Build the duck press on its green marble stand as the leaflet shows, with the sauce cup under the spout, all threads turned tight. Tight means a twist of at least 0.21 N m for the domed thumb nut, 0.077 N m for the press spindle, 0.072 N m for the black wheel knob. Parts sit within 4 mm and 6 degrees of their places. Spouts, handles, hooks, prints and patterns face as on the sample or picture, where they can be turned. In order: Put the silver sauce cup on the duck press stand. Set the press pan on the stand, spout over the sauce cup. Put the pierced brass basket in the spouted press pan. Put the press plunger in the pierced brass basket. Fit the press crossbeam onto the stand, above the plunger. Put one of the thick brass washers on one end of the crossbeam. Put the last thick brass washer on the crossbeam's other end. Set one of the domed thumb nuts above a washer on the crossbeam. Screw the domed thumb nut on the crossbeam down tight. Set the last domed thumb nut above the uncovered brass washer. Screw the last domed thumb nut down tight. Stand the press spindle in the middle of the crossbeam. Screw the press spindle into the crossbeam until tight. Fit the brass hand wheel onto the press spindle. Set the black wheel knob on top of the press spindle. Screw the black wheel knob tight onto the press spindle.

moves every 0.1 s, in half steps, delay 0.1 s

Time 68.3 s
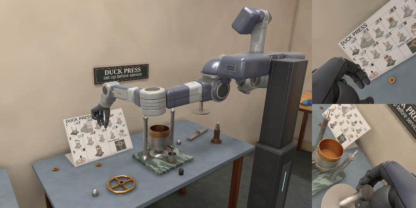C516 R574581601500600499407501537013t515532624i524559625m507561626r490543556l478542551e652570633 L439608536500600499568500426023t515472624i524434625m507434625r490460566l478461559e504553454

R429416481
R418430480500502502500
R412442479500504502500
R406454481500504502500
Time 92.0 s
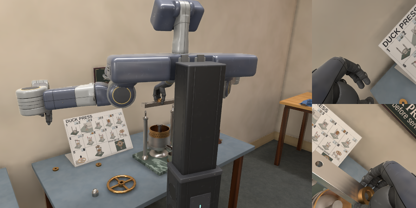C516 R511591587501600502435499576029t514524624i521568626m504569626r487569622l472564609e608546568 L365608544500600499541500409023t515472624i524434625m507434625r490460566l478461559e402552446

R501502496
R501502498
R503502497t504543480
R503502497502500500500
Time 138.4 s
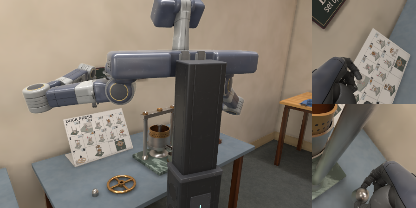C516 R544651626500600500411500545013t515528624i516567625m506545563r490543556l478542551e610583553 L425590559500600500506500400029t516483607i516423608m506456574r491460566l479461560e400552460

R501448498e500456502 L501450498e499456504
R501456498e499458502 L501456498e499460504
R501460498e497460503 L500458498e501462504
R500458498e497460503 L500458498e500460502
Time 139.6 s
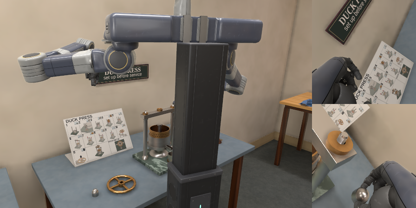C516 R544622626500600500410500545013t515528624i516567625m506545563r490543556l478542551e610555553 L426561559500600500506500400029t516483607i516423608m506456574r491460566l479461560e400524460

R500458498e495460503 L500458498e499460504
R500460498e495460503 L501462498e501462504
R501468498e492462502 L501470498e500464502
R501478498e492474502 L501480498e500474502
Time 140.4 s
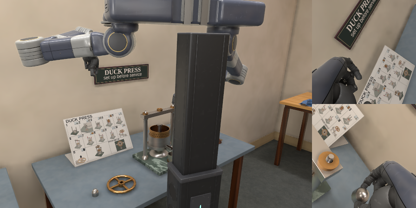C516 R543611626500600500410500545013t515528624i516567625m506545563r490543556l478542551e609543553 L425550559500600500506500400029t516483607i516423608m506456574r491460566l479461560e400512460

hold
L501498496 B500499501
B498493507
B495480520
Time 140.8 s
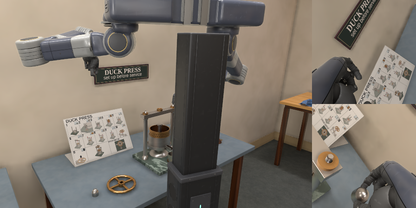C516 R543611626500600500410500545013t517528624i516567625m506545563r490543556l478542551e609543553 L425550559500600500506500400029t516483607i516423608m506456574r491460566l479461560e400512460

B491466533
B489455544
B487449550
Rt501520494 B487445553
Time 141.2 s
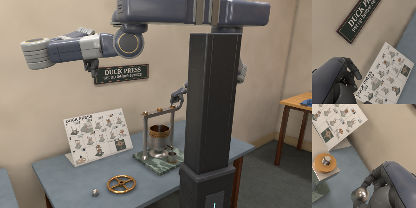C516 R541611628501600501407500536013t517528624i516567625m506545563r490543556l478542551e615543562 L429550550501600500515500401029t516483607i516423608m506456574r491460566l479461560e414512449

B487446553
B488451549
B490460540
B493472529
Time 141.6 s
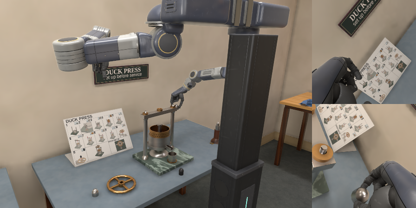C516 R541611632500600500402500521013t516528624i516567625m506545563r490543556l478542551e621543578 L443549537500600500531500405029t516483607i516423608m506456574r491460566l479461560e442512435

B497485516
hold
hold
hold
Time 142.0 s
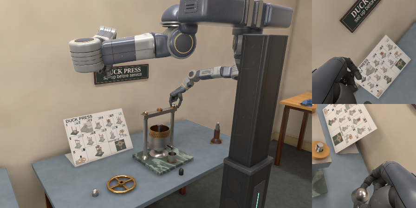C516 R539611634500600500401500515013t516528624i516567625m506545563r490543556l478542551e623543585 L447549534500600500536500407029t516483607i516423608m506456574r491460566l479461560e453512431

hold
hold
hold
hold
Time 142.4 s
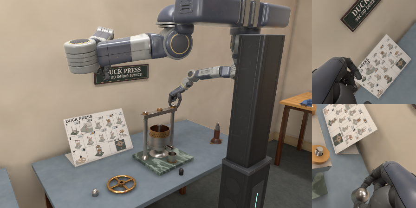C516 R538611633500600501401500515013t516528624i516567625m506545563r490543556l478542551e623543584 L446550533501600500536500407029t516483607i516423608m506456574r491460566l479461560e452512431

hold
hold
hold
R497482486500492500500
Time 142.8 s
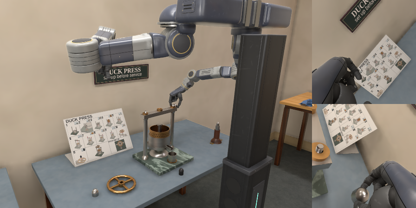C516 R538611633500600500401500515013t516528624i516567625m506545563r490543556l478542551e623543584 L447550533500600500536500407029t516483607i516423608m506456574r491460566l479461560e452512431

R493464473500484500500
R491444457500470500500
R491430442500458500500
R489420435500456500500e506468517
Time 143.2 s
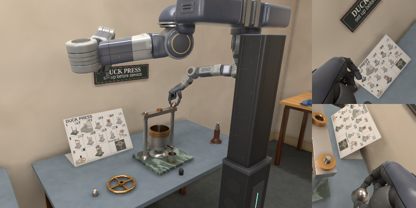C516 R537604628500600500400500502013t516528624i516567625m506545563r490543556l478542551e625541585 L446550533500600500536500407029t516483607i516423608m506456574r491460566l479461560e452512431

R486416429500458500500e503462520
R484420423498458499500e496466517
R484434423498462500500e491476515
R488486445498472500500e487498505
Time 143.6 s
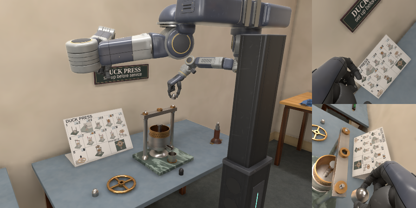C516 R534586613500600501405500470013t516528624i516567625m506545563r490543556l478542551e626534588 L446550533500600500536500407029t516483607i516423608m506456574r491460566l479461560e452512431

R495538472498486500500e485518498
R499550488498494500500
R501536498500498500500
R504518499
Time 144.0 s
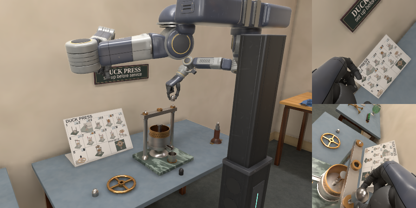C516 R532589605500600500410500457013t516528624i516567625m506545563r490543556l478542551e624536588 L446550533500600500536500407029t516483607i516423608m506456574r491460566l479461560e452512431

hold
R501498498
R501498498
hold
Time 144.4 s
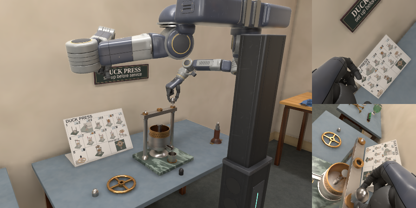C516 R532592605500600500410500456013t516528624i516567625m506545563r490543556l478542551e624537588 L446550533500600500536500407029t516483607i516423608m506456574r491460566l479461560e452512431

R504502499500500502500
R506506500501500504500
R506508500
R504510499
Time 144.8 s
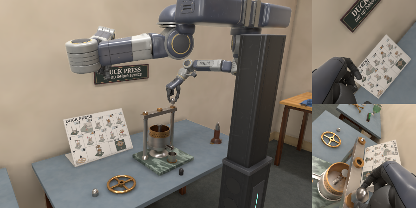C516 R532593605499600500410499457013t516528624i516567625m506545563r490543556l478542551e625538587 L446550533500600500536500407029t516483607i516423608m506456574r491460566l479461560e452512431

R504510499
R504510499
R502508500
R501508498500500502500
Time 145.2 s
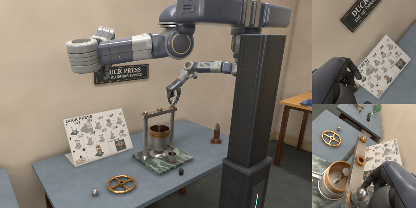C516 R533596605499600500410499456013t516528624i516567625m506545563r490543556l478542551e625539586 L446550533500600500536500407029t516483607i516423608m506456574r491460566l479461560e452512431

R501504498
hold
hold
R500500498500502498500
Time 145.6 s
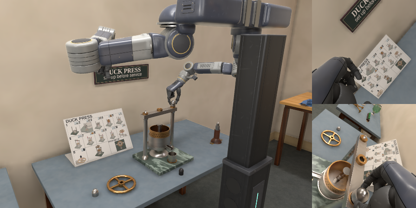C516 R533597605498600500410498456013t516528624i516567625m506545563r490543556l478542551e625540586 L446550533500600500536500407029t516483607i516423608m506456574r491460566l479461560e452512431

R500500498499506496500
R500498498499510496500t501519494
R501498498500516498500
R501500498500546500500e530502486
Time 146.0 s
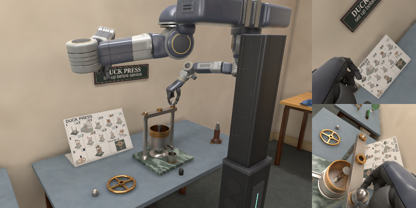C516 R533597605500600500408500460013t515527624i516566625m506545563r490543556l478542551e625539586 L446550533500600500536500407029t516483607i516423608m506456574r491460566l479461560e452512431

R501500498500576500500e541524467
R503500497500586500500e533538459
R501500498500586500500
R501500498500586500500t504519495i502481494
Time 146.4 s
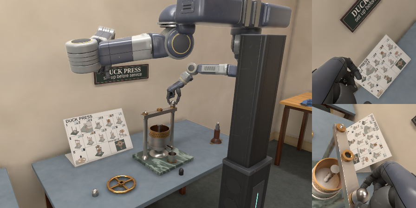C516 R533597605500600500400500508013t514528624i516566625m506545563r490543556l478542551e632544580 L446550533500600500536500407029t516483607i516423608m506456574r491460566l479461560e452512431

R502500500500588500500
R502500500500590500500
R501500498500594498500
R502500500500598498500
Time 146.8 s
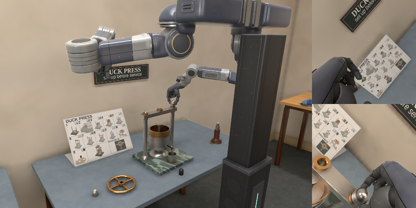C516 R533597605499600500426500567013t514527624i515566625m506545563r490543556l478542551e629555571 L446550533500600500536500407029t516483607i516423608m506456574r491460566l479461560e452512431

R502500500500598498500e416532493
R503500497500598498500
R503500497500598498500e405502514
R503500497500590498500
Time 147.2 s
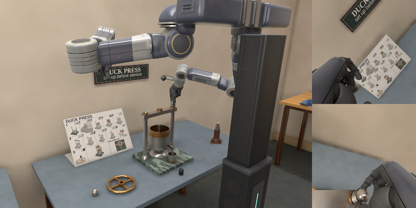C516 R532597605499600500491500600013t514527624i515566625m506545563r490543556l478542551e612563567 L446550533500600500536500407029t516483607i516423608m506456574r491460566l479461560e452512431

R503500497500572498500
R503500497500548498500
R503498497500522498500
R503498497500506498500
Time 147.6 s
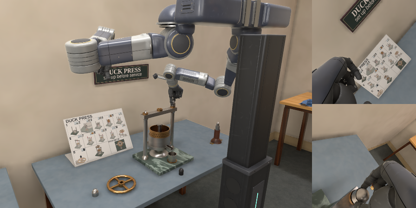C516 R533597605499600500544500590013t515527624i515566625m506545563r490543556l478542551e597562569 L446550533500600500536500407029t516483607i516423608m506456574r491460566l479461560e452512431

hold
hold
R503500497500498500500t502511497i502489497
R501500498500494500500t500501500i500499500
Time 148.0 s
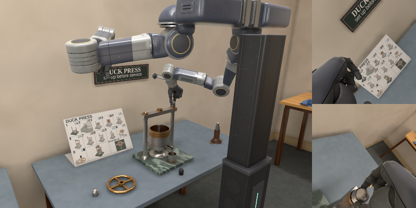C516 R533597605500600500546500589013t515527624i515566625m506545563r490543556l478542551e596562569 L446550533500600500536500407029t516483607i516423608m506456574r491460566l479461560e452512431

R501500498500490500500t500499500i500501500
R503500497500482500500t500497500i500502500
R504500499500452500500t499496500i500503500e547504498
R502500500500418500500t499494500i500504500m500499502r500499502l500499501
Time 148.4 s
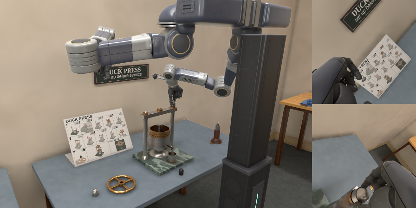C516 R532597605500600500541500591016t515526624i515569625m506545563r490543556l478542551e598563569 L446550533500600500536500407029t516483607i516423608m506456574r491460566l479461560e452512431

R504500499498402500500i500504500m500499506r500498504l500499504e592502489
R504498499500400502500t500497500i500502500r500497505l500499503
R504498501500400502500m500500506r500499506l501499505e587478500
R502498500500400502500m500500506
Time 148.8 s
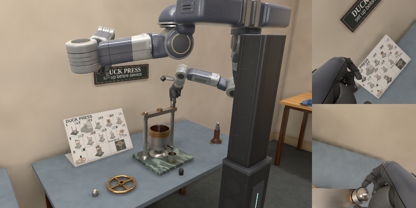C516 R533597605500600500471500596023t515520624i515574625m506544567r490541559l478541554e617563567 L446550533500600500536500407029t516483607i516423608m506456574r491460566l479461560e452512431

R502498500500402502500r500500504l500500503e567444535
R502500500500406500500l500500502
R504500501500410500500m500500502r500500502l500500502
R503498503498416500500m500500501
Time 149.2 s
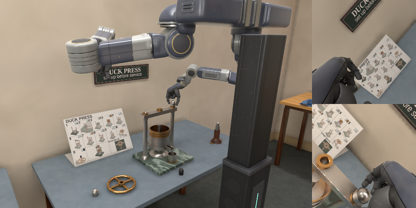C516 R533597605501600500414501551024t515520624i515574625m506544573r490540565l478540558e631552573 L446550533500600500536500407029t516483607i516423608m506456574r491460566l479461560e452512431

R503496503498418500500r500500501
R500496502500414502500l501499501
R500496500500410502500
R500496498500406502500
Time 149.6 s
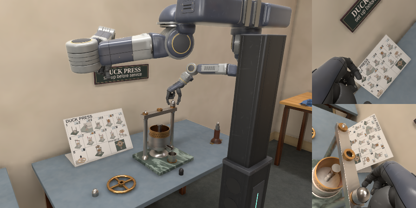C516 R533597605501600500400501497024t515520624i515574625m506544574r490540566l478540559e630542582 L446550533500600500536500407029t516483607i516423608m506456574r491460566l479461560e452512431

R500498498500402502500
R500498498500400500500e403466539
R501498498500400500500
R501498498500400500500
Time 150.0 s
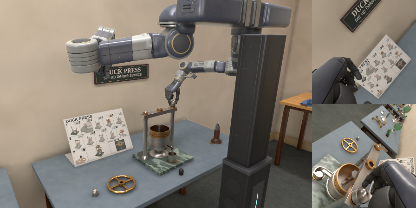C516 R533597605500600500427500431024t515520624i515574625m506544574r490540566l479539560e613536590 L446550533500600500536500407029t516483607i516423608m506456574r491460566l479461560e452512431

R501500498500400500500e386462513
R501498498500400500500
R504498499502406500500
R504498499502422500500
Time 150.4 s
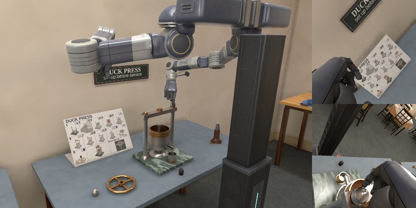C516 R533597605500600500495500400024t515520624i515574625m506544574r490540566l479539560e590529593 L446550533500600500536500407029t516483607i516423608m506456574r491460566l479461560e452512431

R504498499500446500500
R504500499500472500500
hold
hold
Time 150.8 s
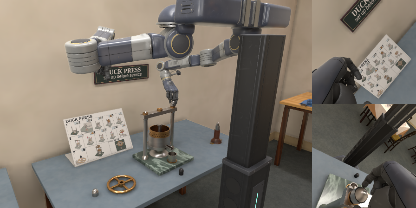C516 R532597605500600500546500411024t515520624i515574625m506544574r490540566l479539560e579526591 L446550533500600500536500407029t516483607i516423608m506456574r491460566l479461560e452512431

hold
hold
R503498497
R505498497
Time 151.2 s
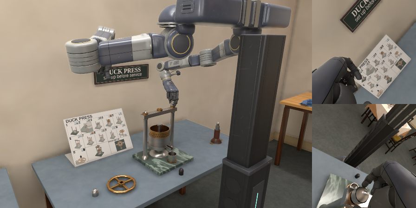C516 R532597605500600500546500411024t515520624i515574625m506544574r490540566l479539560e579526591 L446550533500600500536500407029t516483607i516423608m506456574r491460566l479461560e452512431

hold
hold
R504500499500502500500t500502500i500498500e494494500
R504500499500506500500t500510500i500490500e496494501
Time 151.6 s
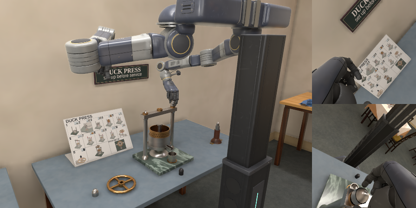C516 R533597605500600500546500411023t515520624i515574625m506544574r490540566l479539560e580526591 L446550533500600500536500407029t516483607i516423608m506456574r491460566l479461560e452512431

R502498500500510500500t500503500i500497500
R504498499500518500500t501510498i501490498m500500498r500500498l500500498
R503500497500550502500t502516495i502484495m500500497r500500497l500500497
R503500497502582501500t502520494i503480494m500500497l501500497
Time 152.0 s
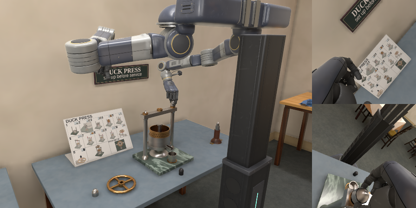C516 R533597605500600500534500406014t515526624i516567625m506544573r490540565l479539559e581526591 L446550533500600500536500407029t516483607i516423608m506456574r491460566l479461560e452512431

R504498499500596500500i502482494m500500497r500500497l501501497e588524506
R506498499498600500500t502520494i502481494m500500497r500500497
R504498499500600500500i502482494m500500497l500500498
R504498499500600502500t504520494m500500497r500500497l500500498e604534478
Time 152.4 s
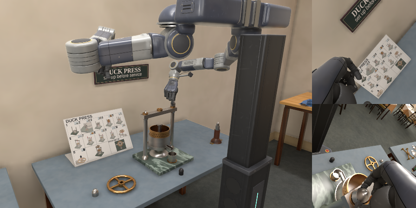C516 R533597605500600500462500407013t513527624i515566625m506544569r490540561l479540555e600532593 L446550533500600500536500407029t516483607i516423608m506456574r491460566l479461560e452512431

R504498499500600502500m500500497l500500498
R504498499500600500500e588528465
R503498497500598500500m500500497r500501498l500501498
R503498497500594500500
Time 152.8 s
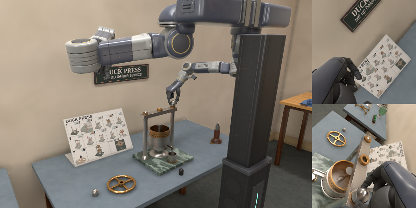C516 R533597605501600500413501451012t514528624i516567625m506544566r490540559l479540553e622539587 L446550533500600500536500407029t516483607i516423608m506456574r491460566l479461560e452512431

R503498497500590500500e540538455
R503498497502588500500m500501498r499501498l500501499
R503498497502588500500
R503498497502590500500
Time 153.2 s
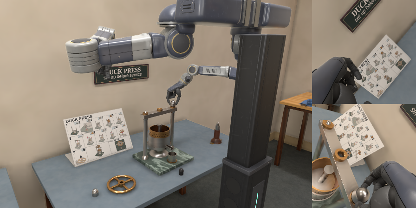C516 R533597605500600500404500527013t514528624i516567625m506544563r490541557l478541551e632547577 L446550533500600500536500407029t516483607i516423608m506456574r491460566l479461560e452512431

R501498498502592500500i502481494r500502499
R501498498502596500500
R502498500501600498500
R502498500501602498500e414532493
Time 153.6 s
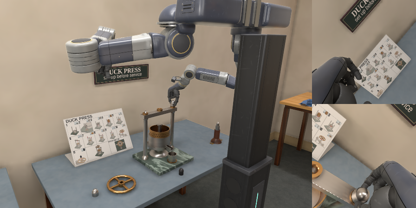C516 R533597605499600499437500578013t514528624i515567625m506545562r490543556l478542551e626560567 L446550533500600500536500407029t516483607i516423608m506456574r491460566l479461560e452512431

R502498500501602498500
R504498499501600498500e404500519
R504496499501592498500
R504496499501574498500
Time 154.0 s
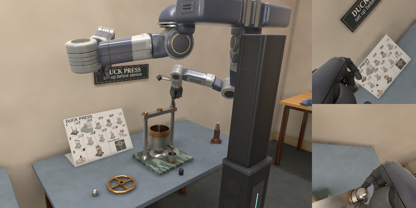C516 R533597605499600500517500598013t515528624i515567625m506545562r490543556l478542551e607564567 L446550533500600500536500407029t516483607i516423608m506456574r491460566l479461560e452512431

R504496499500550498500
R504496499500522500500
hold
hold
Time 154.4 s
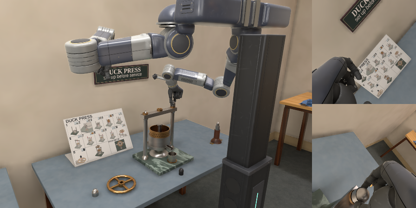C516 R533597605500600500546500589013t515528624i515567625m506545562r490543556l478542551e596563568 L446550533500600500536500407029t516483607i516423608m506456574r491460566l479461560e452512431

hold
R504498499500498500500t502515496i503485496
R504498499500496500500t501506499i501494499
R504498499500492500500t500499500i500501500
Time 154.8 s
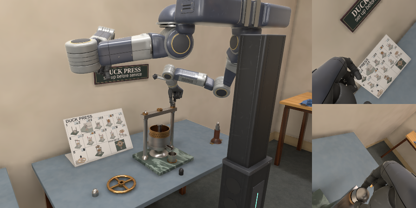C516 R533597605500600500545500589013t515527624i515567625m506545562r490543556l478542551e596563568 L446550533500600500536500407029t516483607i516423608m506456574r491460566l479461560e452512431

R502498500500482500500t499498500i499502500
R504498499500450500500t500497500i500503500e545504499
R504500499500416500500t500497500i500503500
R504500499500402500500e589504485
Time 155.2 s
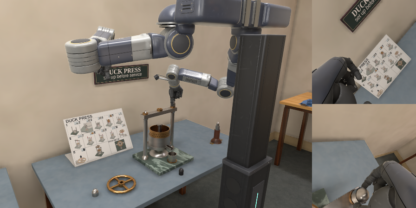C516 R533597605500600500519500598018t516524624i515570625m506545562r490543556l478542551e602564568 L446550533501600500536500407029t516483607i516423608m506456574r491460566l479461560e452512431

R503498497500400500500i500501500
R504498499500400500500t500498500i500501500m500499505r500498504l500500503e584480499
R502500500500400502500m500499506l500499503
R502500500500400502500i500501500m500500506r500498507l501498506e569446536
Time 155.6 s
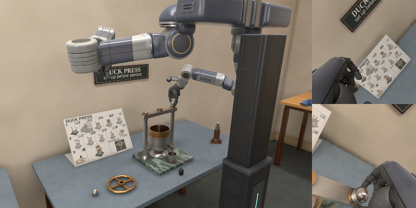C516 R533597605501600500454500589021t515522624i515572625m506544563r490543556l478541551e621563566 L446550533500600500536500407029t516483607i516423608m506456574r491460566l479461560e452512431

R501500498500402500500i500501500m500500506r500500504l500499504
R504498499498406500500m500500506r500500504
R502498501498412500500m500500502r500500502l500500502
R500498502498414500500m500500502r500500502
